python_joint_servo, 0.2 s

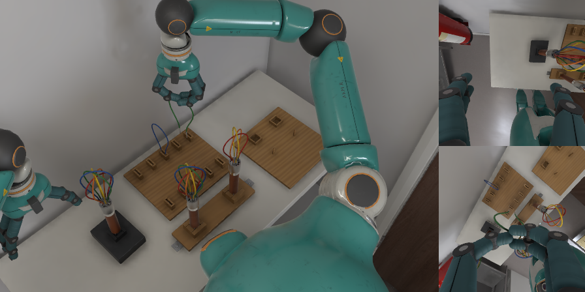R joints 123 65 -81 92 -63 99 17, 457 -177 378, 2 1 -100, -79 -62 -2, 0, tips 0 -7 129, 12 4 130, -12 3 130. L joints 113 71 -71 103 -67 102 -31, 430 209 352, 2 1 -100, 0 -100 -1, 126, tips 0 75 145, 12 -74 147, -12 -74 147. Torso joints 472. Base. Camera -105 275 1155, 42 -43 -80, -72 -70 0
right.servo_j([2.151, 1.139, -1.422, 1.613, -1.092, 1.731, 0.305])
right.gripper.move(0.000)
right.move_thumb(0.000, -0.007, 0.129)
right.move_index(0.012, 0.004, 0.130)
right.move_middle(-0.012, 0.003, 0.130)
left.servo_j([1.977, 1.247, -1.239, 1.789, -1.164, 1.782, -0.536])
left.gripper.move(0.126)
left.move_thumb(0.000, 0.075, 0.145)
left.move_index(0.012, -0.074, 0.147)
left.move_middle(-0.012, -0.074, 0.147)
torso.move(0.472)
base.move(0.000, 0.000, 0.000)

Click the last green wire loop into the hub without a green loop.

right.servo_j([2.206, 1.210, -1.375, 1.639, -1.026, 1.831, 0.265])
right.move_thumb(0.000, -0.006, 0.128)
right.move_index(0.012, 0.002, 0.129)
right.move_middle(-0.012, 0.002, 0.129)
left.servo_j([1.977, 1.246, -1.239, 1.789, -1.164, 1.783, -0.535])
